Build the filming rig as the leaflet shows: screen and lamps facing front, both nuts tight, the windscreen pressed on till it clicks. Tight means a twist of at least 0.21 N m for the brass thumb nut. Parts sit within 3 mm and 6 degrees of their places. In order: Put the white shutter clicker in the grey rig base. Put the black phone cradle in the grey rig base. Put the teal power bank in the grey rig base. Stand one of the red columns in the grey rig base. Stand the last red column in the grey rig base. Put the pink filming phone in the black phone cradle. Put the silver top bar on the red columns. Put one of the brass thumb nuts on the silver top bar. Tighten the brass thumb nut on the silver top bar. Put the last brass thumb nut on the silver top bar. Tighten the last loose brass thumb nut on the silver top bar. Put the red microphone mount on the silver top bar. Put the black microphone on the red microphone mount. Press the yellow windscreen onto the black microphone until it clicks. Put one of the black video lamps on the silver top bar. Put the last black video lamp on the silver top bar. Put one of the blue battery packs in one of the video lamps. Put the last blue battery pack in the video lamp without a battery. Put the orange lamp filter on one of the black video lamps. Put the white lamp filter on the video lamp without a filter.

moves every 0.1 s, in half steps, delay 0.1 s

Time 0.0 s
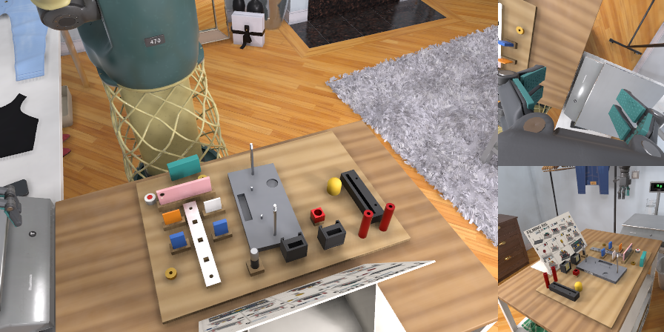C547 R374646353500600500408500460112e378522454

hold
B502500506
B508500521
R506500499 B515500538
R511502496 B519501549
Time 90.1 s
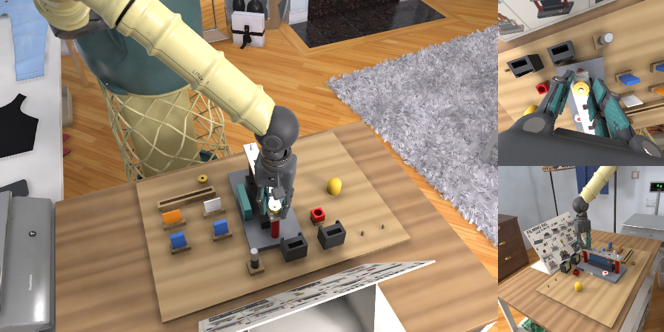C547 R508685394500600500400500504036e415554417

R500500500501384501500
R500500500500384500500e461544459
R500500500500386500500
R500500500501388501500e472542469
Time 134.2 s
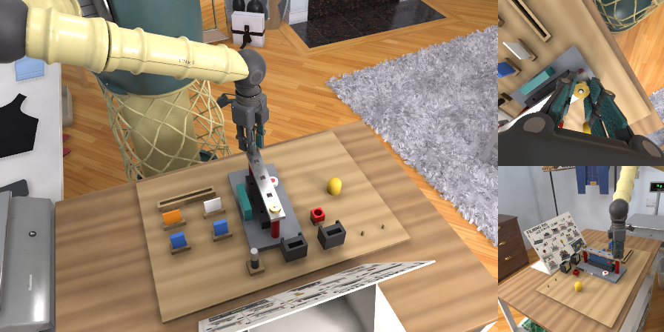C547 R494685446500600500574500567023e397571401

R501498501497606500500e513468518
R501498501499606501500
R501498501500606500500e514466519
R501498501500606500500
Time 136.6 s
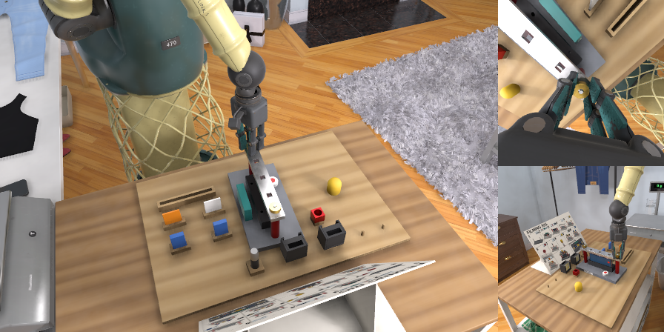C547 R495686446501600500432500573022e433525459

R500496503500500500515
R500496503500500500513
hold
hold
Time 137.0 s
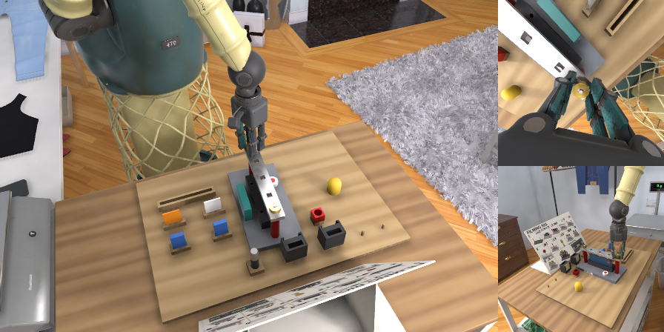C547 R495685446501600500432501573036e433525459

R499500499500492500500
R500500500501454501500
R499500501501412501500e464518436
R500500500500388500500e454528421
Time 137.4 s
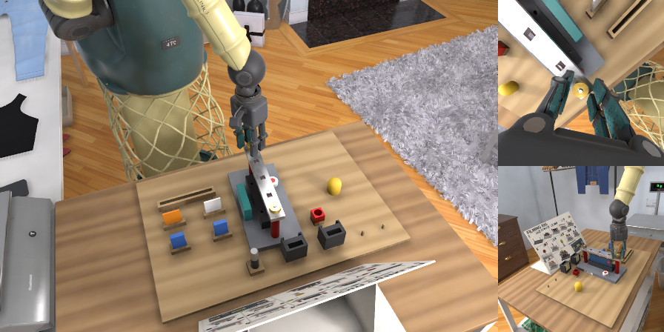C547 R495685446501600501422500563036e431525457

R499502499500384500500
R500500500500384500500e452540416
R501500501500384500500
R500502500500384500500e455550422
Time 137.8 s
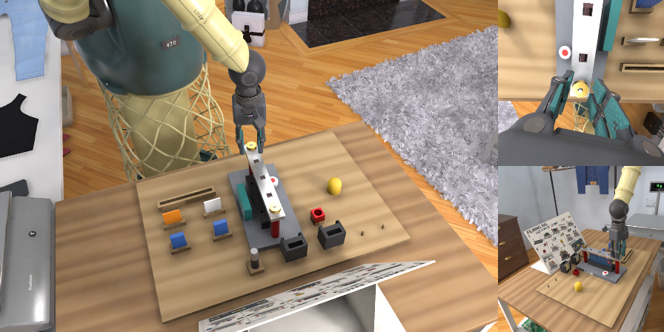C547 R495685446500600501404500473036e419534435

R500502500501384501500
R500500500501384501500e460554431
R500500500500384500500e464552438
R500500500500386500500
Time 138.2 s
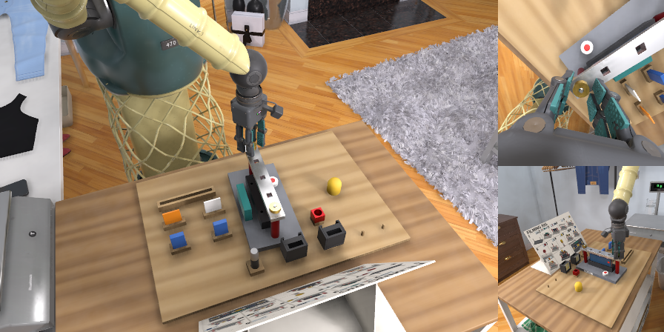C547 R494685446499600501459500409036e410546421

R500500500500388500500e472550453
R501500501500390500500
R501502501500390500500e477548462
R501500501500390500500
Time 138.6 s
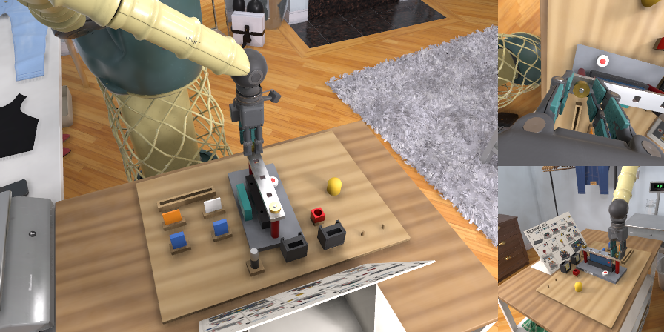C547 R494685446499600500530500405036e406553414

R500500500501392501500e481542469
R500500500501394501500
R500502500500394500500e483536475
R501500501500394500500e484538476
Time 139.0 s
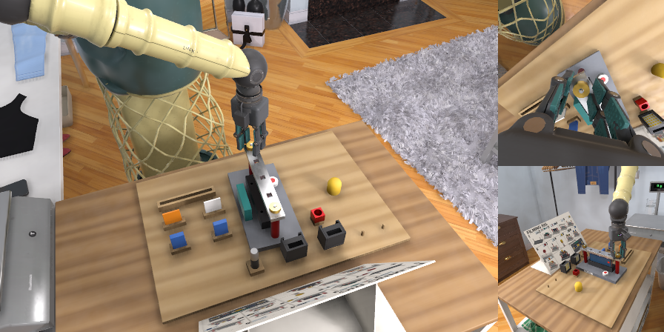C547 R494685446499600500590500456036e401562407

R500500500500394500500
R500500500500396500500e486532481
R501500501500394500500
R501500501501394501500e490532482
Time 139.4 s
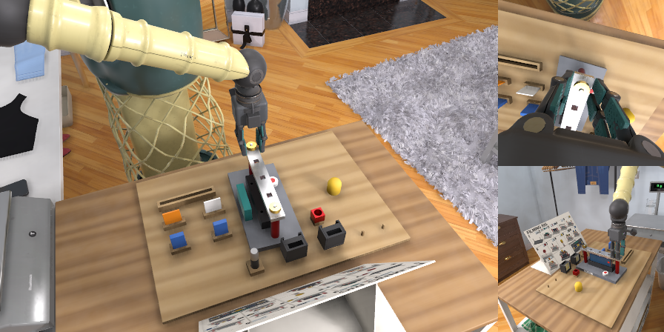C547 R494685446500600499591500542036e398571402

R500500500500394500500
R500502500500394500500e490530485
R500500500500396500500
R500500500501398501500e492528488
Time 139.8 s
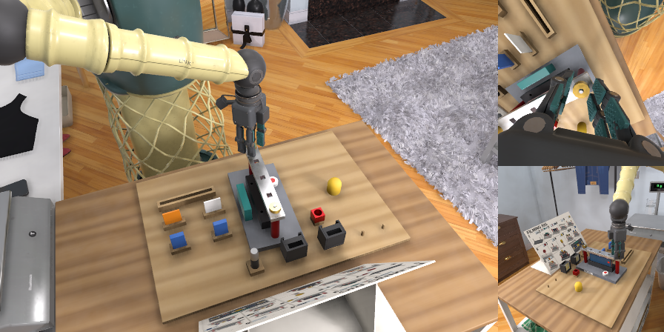C547 R494685446501600499543500590036e396575399

R500500500500418500464
R501500501500458500500
R501500501500488500500
hold
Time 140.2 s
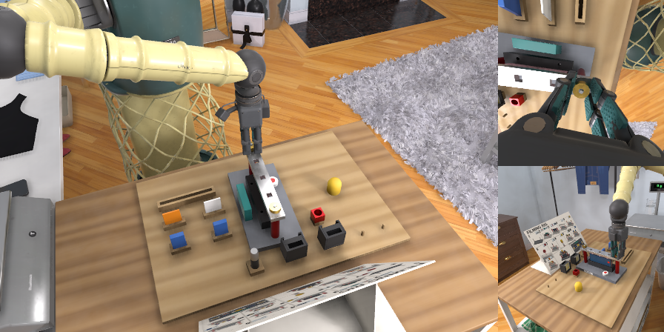C547 R494685446501600500488500599024e395579398

R500498500500520500500e500500500
R500498500500560500500
R500498500500590500500e506480510
R501498501499602499500e508476512
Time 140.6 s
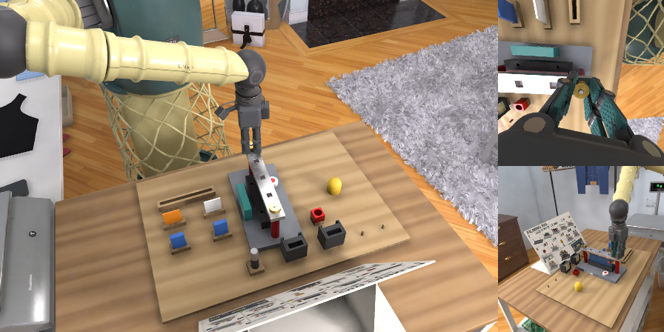C547 R494685446501600500507500600023e395578398

R501498501499606499500
R501498501500606500500e509470513
R501498501500606500500e510474515
R500498500499606501500e512470516
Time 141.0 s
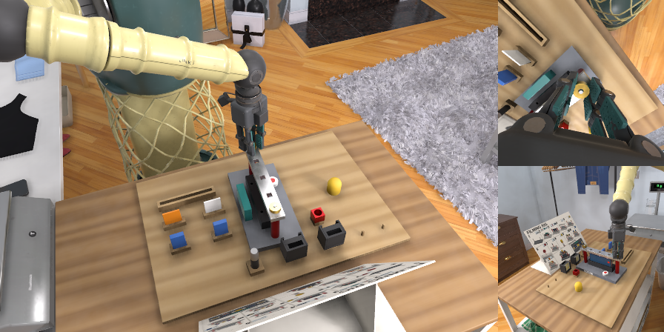C547 R494686446500600500581500559023e397571401

R500498500499606501500
R500498503497606500500e514466519
R500498503497606500500
R499498501500606500500e514464522
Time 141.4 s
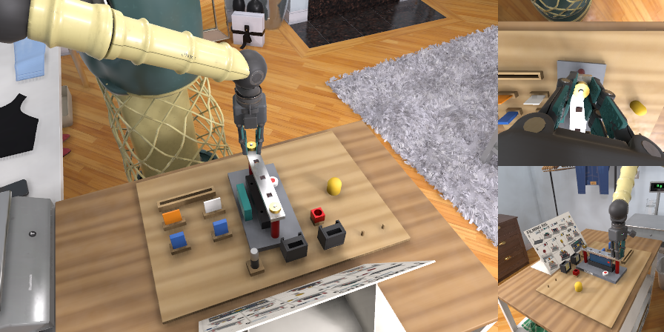C547 R495686446500600499600500494023e400566404

R499498501500606500500e513462523
R499498501500606500500e515462526
R499498501500608500500e518460529
R500498503499610501500e522458534
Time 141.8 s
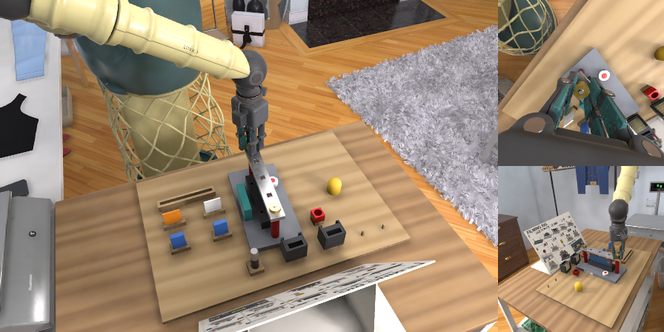C547 R495686446500600500558500418023e404557411

R500498503499612501500
R500498503499612501500e527452543
R498498504499612501500
R497498503499614501500e532446554
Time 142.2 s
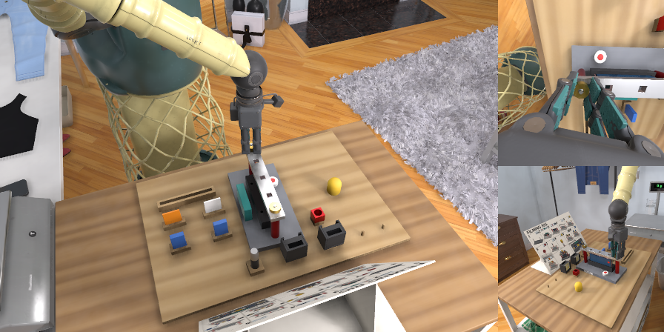C547 R495686446500600501479501402023e409547420

R498496504499616501500
R498496504499616501500e539446567
R498496504499616501500
R498496504499618501500e545450578
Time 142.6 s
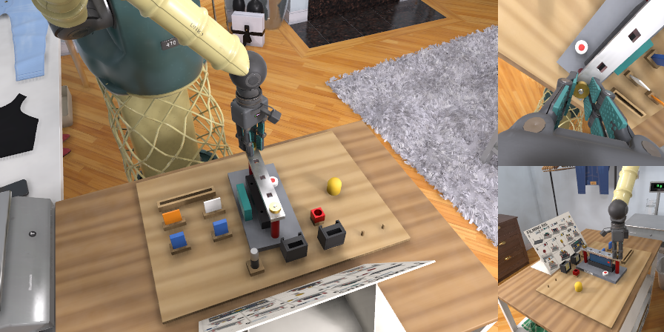C547 R495686446500600501418501443023e415539429

R498496504499618501500
R500500500500496500500e497502497
hold
hold
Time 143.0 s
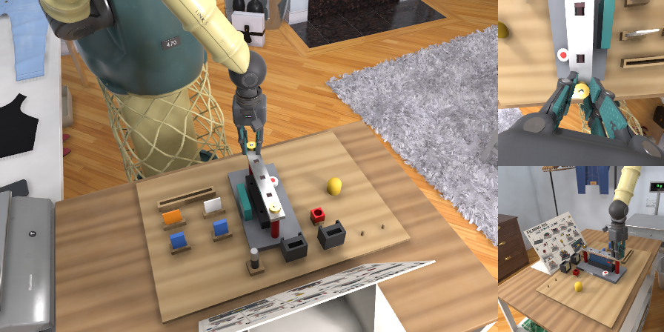C547 R495686446500600500401500484022e420534437

hold
hold
R501498501500510500500
R501498501500520500500
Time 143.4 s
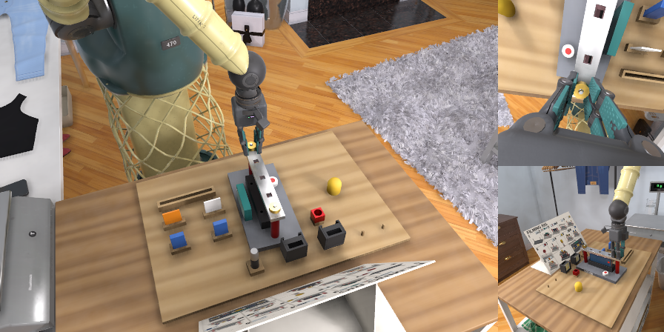C547 R494686446501600501402501482022e420533438

R501498501500526500500
R501498501500528500500
R501498501500522500500
R501498501500514500500
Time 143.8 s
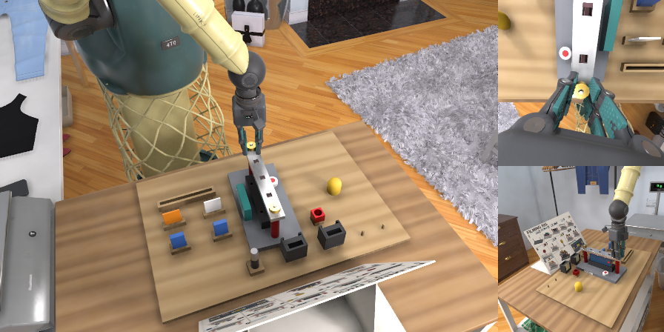C547 R495686446501600501400501501022e422531442

R501498501500512500500
R501498501500512500500e503498503
R501498501500512500500
R501498501500510500500
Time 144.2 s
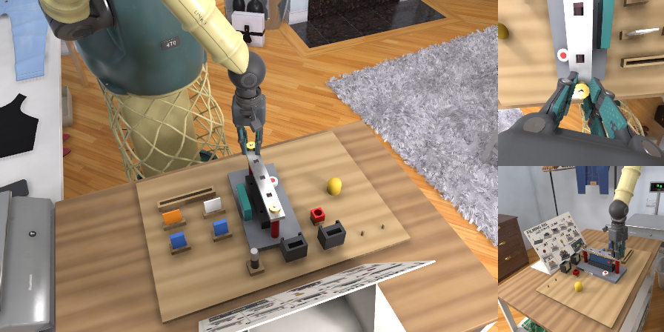C547 R495686446501600501400501508022e423531443

R501498501500510500500
R501498501500512500500
R501498501500512500500
R500500500500500500500
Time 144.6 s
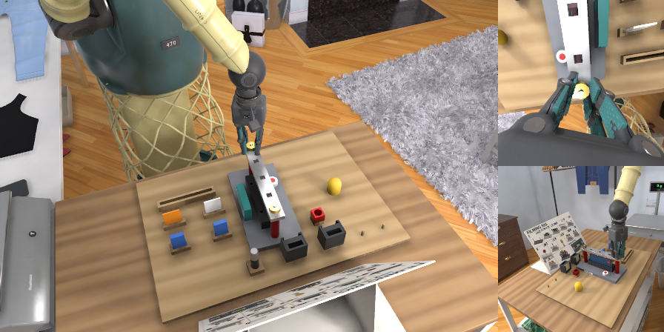C547 R495686446501600501401501515022e424530444

hold
hold
hold
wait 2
R501500501500498500515
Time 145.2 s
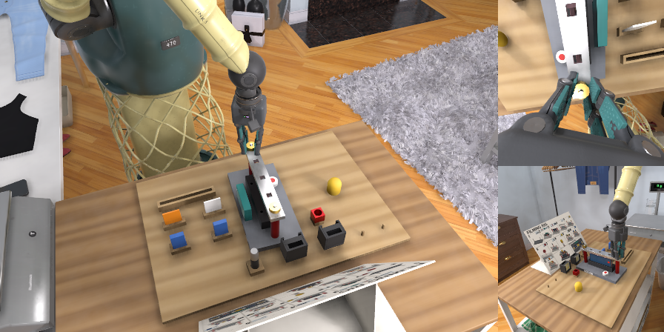C547 R495686446501600501401501515022e424530444

hold
hold
R500500500
hold
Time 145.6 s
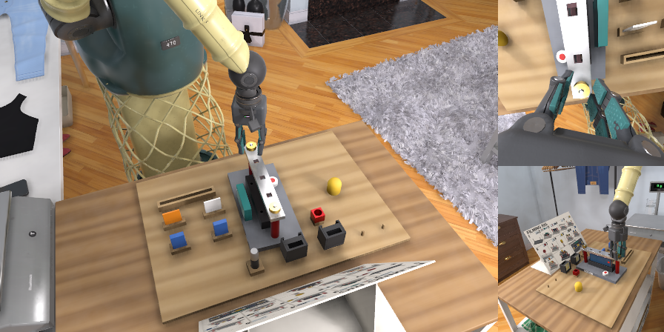C547 R495686446501600501401501514037e424530444

R500486500
R500466500
R510456491500496500500
R530460473500490500507e474506477
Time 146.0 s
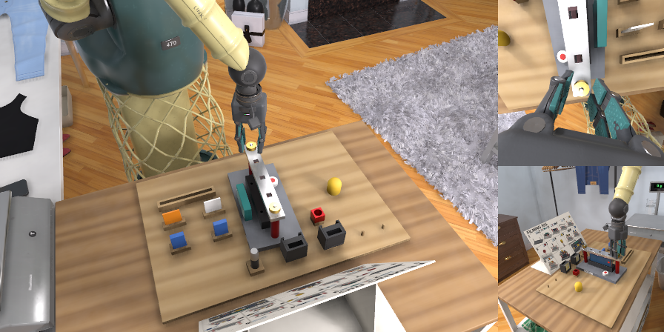C547 R495681445501600500401501514037e420528444

R557480449500482500500e493534456
R581502425500476500500e518558442
R593520418500472500500e536576438
R594534416500470500500e545586442
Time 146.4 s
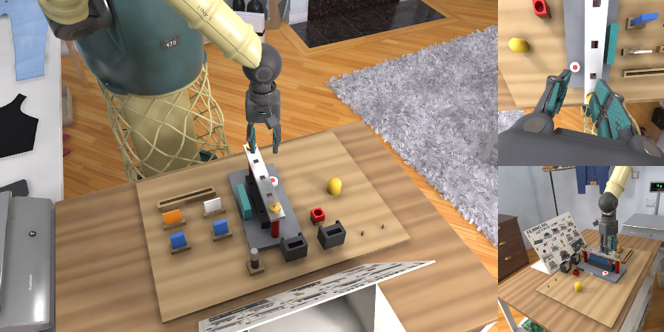C547 R508678433500600501400500499044e422539433

R593544418500470500500e550594448
R588554419499470499500e554598455
R581566425499474499500e555600462
R573578435497476497500e556602469
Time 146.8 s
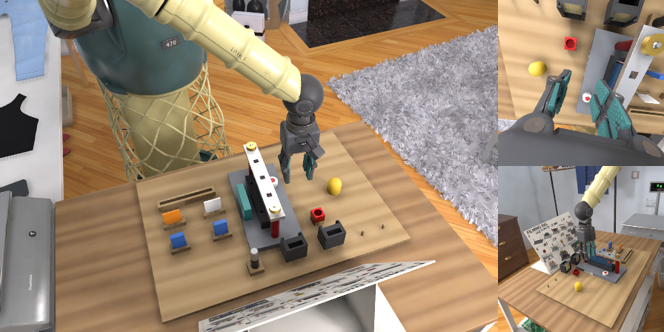C547 R527688416500600502403500477044e433560422

R555574454497482497500e545586479
R528562475e530558489
R510538491497496497500
R503516500
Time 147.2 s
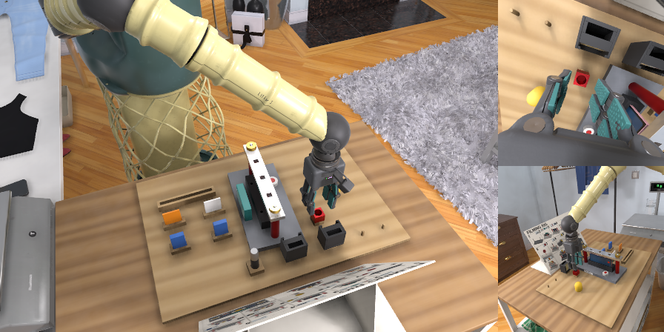C547 R537703407500600501405500467044e440574419

R501502501499500499500
hold
hold
R500506500
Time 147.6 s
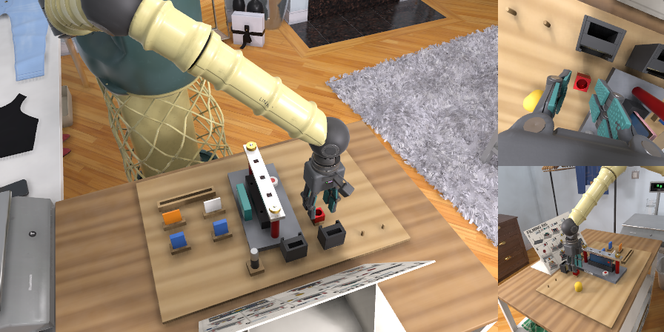C547 R537704407501600501406501467044e440574419

R499514499500502500500
R499524499
R500530497
R500530500
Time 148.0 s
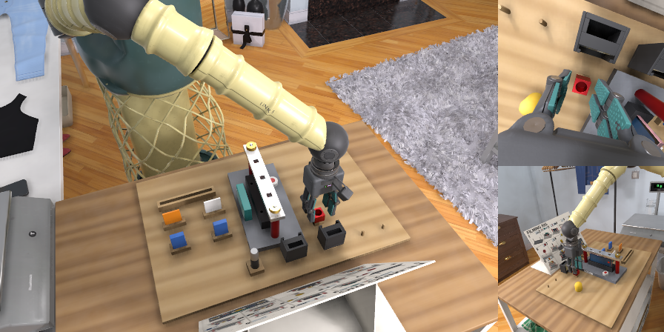C547 R537708406501600501405501468044e442577419

R500526500
R499518501
R499508501499500501460
R500500500499500501460
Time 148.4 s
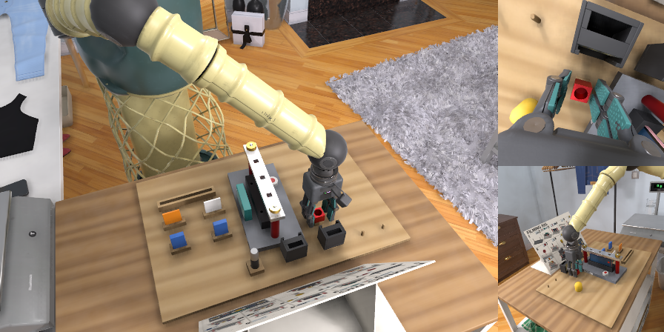C547 R537712406500600501405500468043e443579419

R501498501500500500460
R501498501500500500473
hold
R500490500
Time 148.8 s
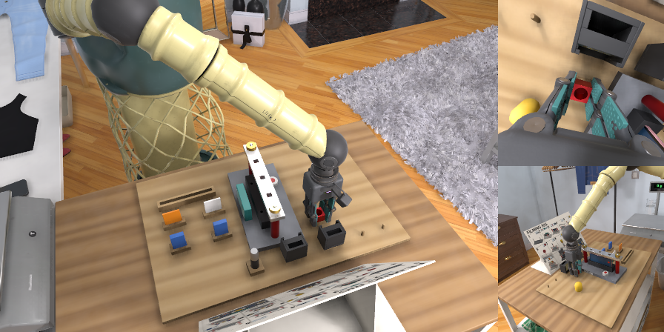C547 R537712406500600500405500468027e444579419

R499476501e488490495
R496452501
R490432504
R472412511500502500500
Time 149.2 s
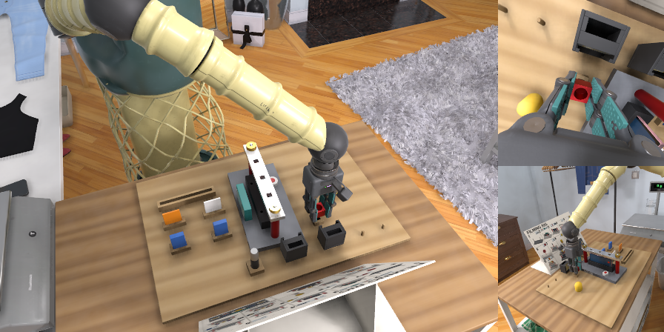C547 R536703407500600500405500468027e440573419

R448402522500504500500e437416508
R423404528501506501500
R406416533503506500500
R397436538503506500500e413418510
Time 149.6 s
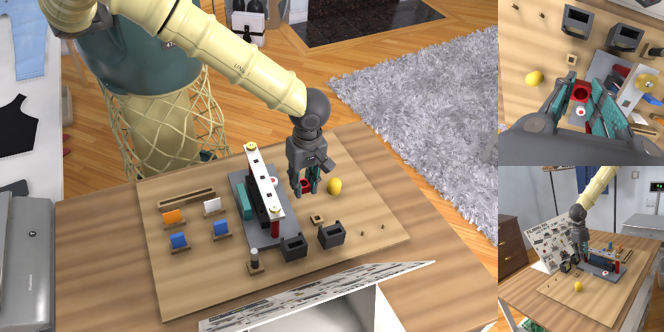C547 R521684412501600500404501471027e424553422

R394456541501506501500e417430512
R412480533e439452509
R442504522503502503500e469478504
R472514511503502503500e489496499
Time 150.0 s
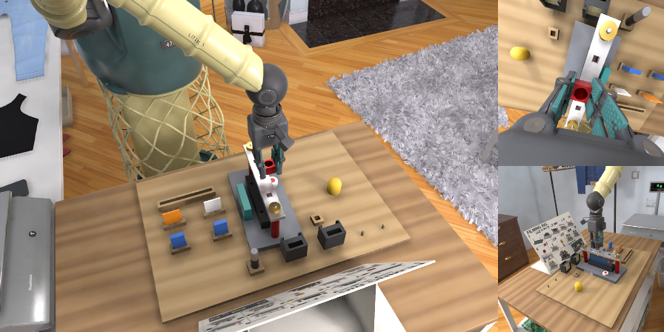C547 R504678419501600500404501474027e412543424

R490510504e499502499
hold
hold
hold
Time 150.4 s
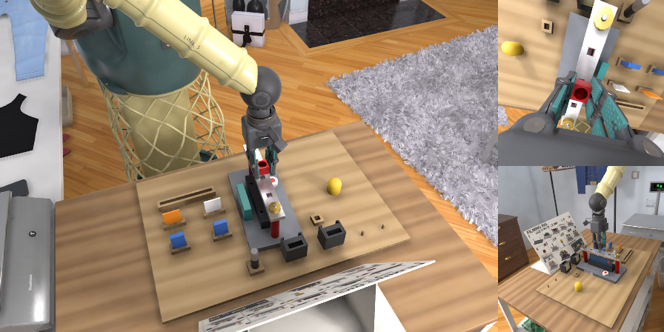C547 R501679420500600501403500475027e411542424

hold
hold
R500500500
hold
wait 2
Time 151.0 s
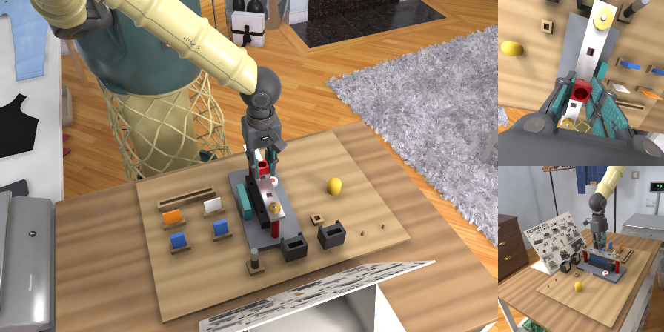C547 R501680419500600501403500474027e411542424

R500502500
R500506500
R500510500
R500510500
R500510500
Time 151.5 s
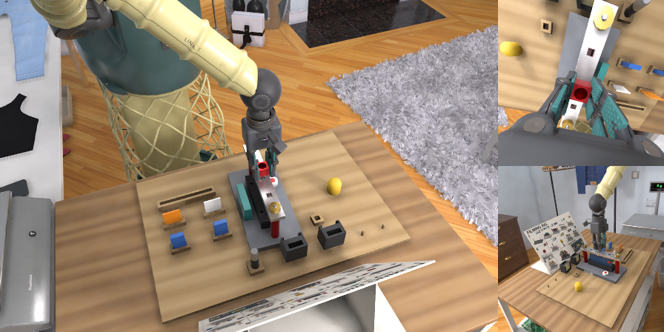C547 R501681419500600501403500474027e412543424

R500508500
R501508501
R501506501
R500506500
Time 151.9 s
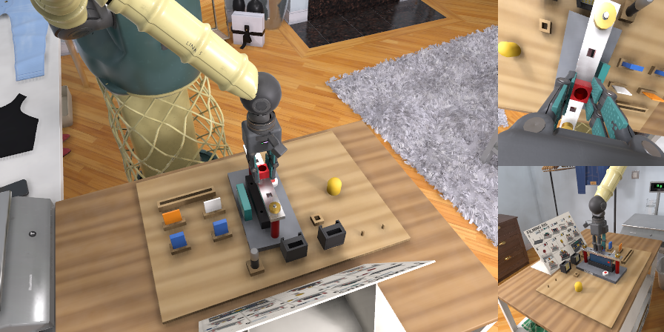C547 R502683419500600501403500474027e413544424

R500508500
R500508500
R501508501e502506496
Re499504496
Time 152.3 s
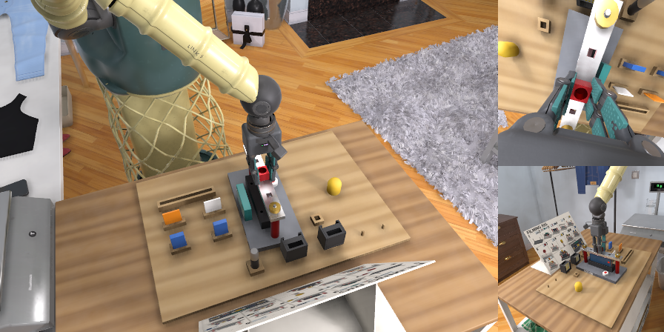C547 R502685419500600501403500474027e414545423

R500502500
hold
hold
R500500500500500500515
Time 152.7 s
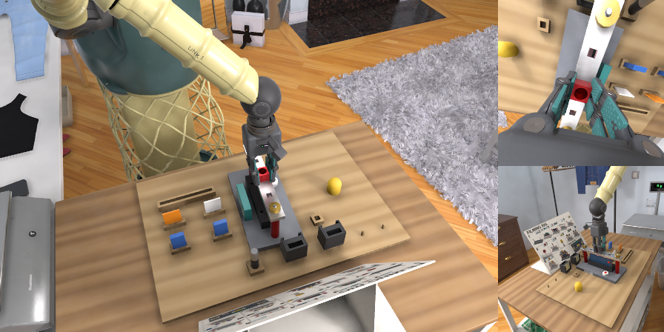C547 R502685419500600501403501474027e414545423

R500500500500500500511
hold
hold
R501496501
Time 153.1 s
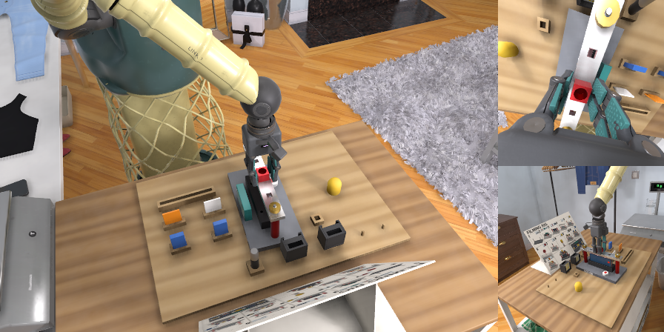C547 R501685419500600501403501474038e414545423

R501482501
R500462497
R496444480e464482502
R493440456500500500503e455490492
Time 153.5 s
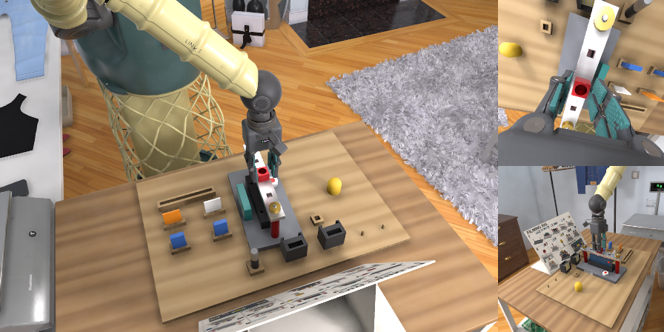C547 R502680419500600501403501474038e412543424

R489458421e456508478
R486482397e464526465
R485508387500500500495e474540459
R485524387e485548459
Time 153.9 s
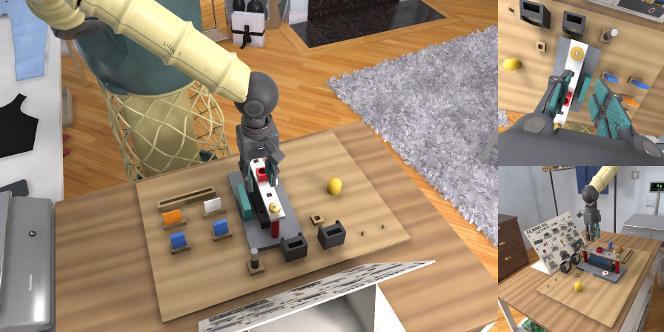C547 R499672401501600501403501474041e403544419

R487540392499500501500e494554460
R489552400e502560460
R491568420e509560465
R492576443e514556471
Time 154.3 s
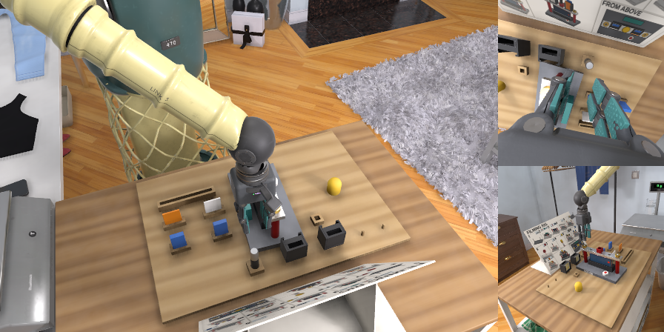C547 R496684376500600501403500474036e401559409

R496564471e515540481
R500544492e513524491
R503520503
hold
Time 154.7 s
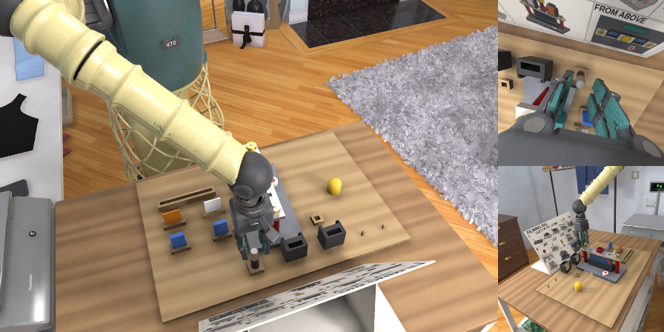C547 R495694372500600501403500475036e403565406

hold
R500500500
R500504500
R500520500
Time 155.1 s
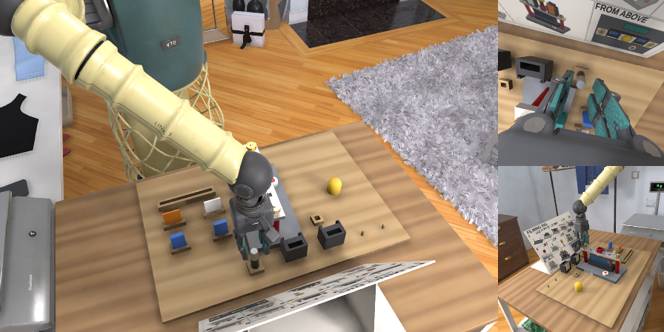C547 R495694372500600500403500475036e403566406

R501538501
R501556501
R500560500e515536487
R500548500
